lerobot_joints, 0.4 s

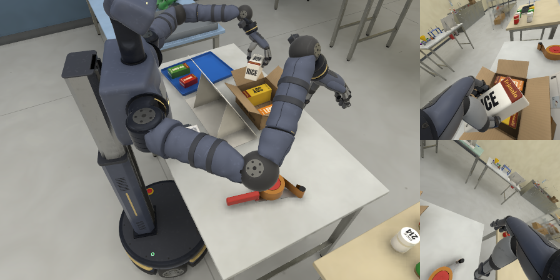R joints 93 43 -59 97 67 -99 46, 586 -217 445, 0 0 -100, 100 0 0, 96, tips 15 -12 123, 21 106 124, 4 106 125, -13 107 122, -28 104 102. L joints 79 66 -77 89 106 -62 -7, 559 309 249, -21 -22 -95, -85 51 7, 52, tips 14 -12 124, 21 -78 126, 4 -79 125, -12 -79 121, -27 -78 109. Torso joints 707. Base. Camera 154 -809 1024, 10 66 -75, 98 -18 -3
{"right_j1.pos": 93.3, "right_j2.pos": 43.3, "right_j3.pos": -59.2, "right_j4.pos": 97.2, "right_j5.pos": 66.9, "right_j6.pos": -98.5, "right_j7.pos": 45.6, "right_grip.pos": 100, "right_thumb_x.pos": 15.0, "right_thumb_y.pos": -12.0, "right_thumb_z.pos": 123.1, "right_index_x.pos": 21.1, "right_index_y.pos": 105.6, "right_index_z.pos": 124.2, "right_middle_x.pos": 4.0, "right_middle_y.pos": 106.3, "right_middle_z.pos": 125.3, "right_ring_x.pos": -12.5, "right_ring_y.pos": 106.7, "right_ring_z.pos": 121.6, "right_little_x.pos": -28.1, "right_little_y.pos": 104.4, "right_little_z.pos": 102.2, "left_j1.pos": 79.0, "left_j2.pos": 65.5, "left_j3.pos": -76.7, "left_j4.pos": 88.7, "left_j5.pos": 106.2, "left_j6.pos": -62.4, "left_j7.pos": -6.9, "left_grip.pos": 54, "left_thumb_x.pos": 14.3, "left_thumb_y.pos": -11.7, "left_thumb_z.pos": 124.5, "left_index_x.pos": 20.6, "left_index_y.pos": -78.4, "left_index_z.pos": 125.5, "left_middle_x.pos": 3.6, "left_middle_y.pos": -78.7, "left_middle_z.pos": 125.4, "left_ring_x.pos": -12.4, "left_ring_y.pos": -78.8, "left_ring_z.pos": 121.2, "left_little_x.pos": -27.3, "left_little_y.pos": -78.3, "left_little_z.pos": 109.1, "t1.pos": 707.2, "forward.pos": 0.0, "left.pos": 0.0, "turn_left.pos": 0.0}

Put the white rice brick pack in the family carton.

{"right_j1.pos": 93.2, "right_j2.pos": 43.4, "right_j3.pos": -59.2, "right_j4.pos": 97.4, "right_j5.pos": 66.9, "right_j6.pos": -98.5, "right_j7.pos": 45.6, "right_grip.pos": 100, "right_thumb_x.pos": 14.9, "right_thumb_y.pos": -12.0, "right_thumb_z.pos": 123.1, "right_index_x.pos": 21.1, "right_index_y.pos": 105.6, "right_index_z.pos": 124.3, "right_middle_x.pos": 3.9, "right_middle_y.pos": 106.3, "right_middle_z.pos": 125.3, "right_ring_x.pos": -12.6, "right_ring_y.pos": 106.7, "right_ring_z.pos": 121.6, "right_little_x.pos": -28.1, "right_little_y.pos": 104.3, "right_little_z.pos": 102.2, "left_j1.pos": 76.3, "left_j2.pos": 55.4, "left_j3.pos": -73.4, "left_j4.pos": 83.0, "left_j5.pos": 108.7, "left_j6.pos": -64.6, "left_j7.pos": -33.7, "left_grip.pos": 39, "left_thumb_x.pos": 14.2, "left_thumb_y.pos": -49.1, "left_thumb_z.pos": 114.6, "left_index_x.pos": 20.3, "left_index_y.pos": -58.4, "left_index_z.pos": 121.5, "left_middle_x.pos": 4.1, "left_middle_y.pos": -66.3, "left_middle_z.pos": 122.6, "left_ring_x.pos": -12.2, "left_ring_y.pos": -74.3, "left_ring_z.pos": 120.6, "left_little_x.pos": -27.2, "left_little_y.pos": -76.3, "left_little_z.pos": 109.2, "t1.pos": 707.7, "forward.pos": 0.1, "left.pos": 0.0, "turn_left.pos": 0.0}
